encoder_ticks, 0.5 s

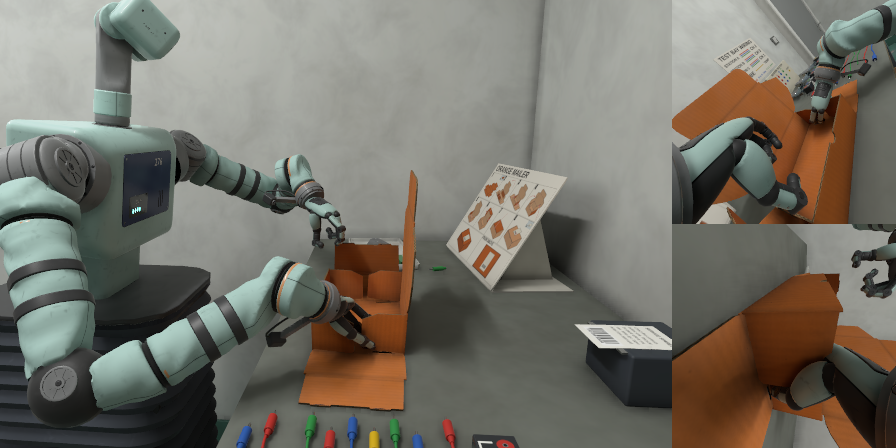R joints 26 32 -17 108 68 -64 -45, 541 -148 20, 66 0 -75, 13 98 12, 0, tips 11 34 103, 18 44 104, 3 46 104. L joints 54 47 -42 127 66 -77 58, 457 40 131, 18 -22 -96, -70 66 -28, 25, tips 14 -13 90, 13 -65 91, 5 -36 62. Torso joints 237. Base. Camera 540 -848 368, -8 98 -20, 100 8 0
2342,2416,1855,3277,2817,1320,1534,0,11,34,103,18,44,104,3,46,104,2657,2587,1571,3498,2798,1170,2709,25,14,-13,90,13,-65,91,5,-36,62,237,0,0,2048

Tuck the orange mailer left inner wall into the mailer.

2315,2401,1858,3279,2784,1370,1479,0,14,49,97,17,35,101,3,42,102,2513,2764,1730,3331,3305,1468,1915,31,13,-10,91,13,-69,91,5,-36,62,235,0,0,2048
